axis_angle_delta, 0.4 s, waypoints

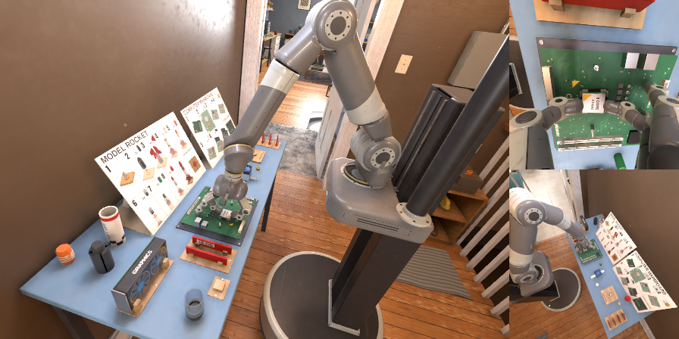R 489 143 34, 10 -1 -100, 100 0 10, 31, tips 0 -29 158, 30 94 177, 0 25 161, -30 98 175. Base. Camera 283 764 672, 16 -82 -55, -96 -26 11

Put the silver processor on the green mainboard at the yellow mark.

position: 0.0 -0.1 -0.2; rotation: -0.37 -0.44 -0.82 0.1; gripper: 1.7; thumb: 0.0 0.3 -0.1; index: 0.0 0.1 0.0; middle: 0.0 -0.5 -0.2; ring: 0.0 0.0 0.0
base: 0.0 0.0 0.0
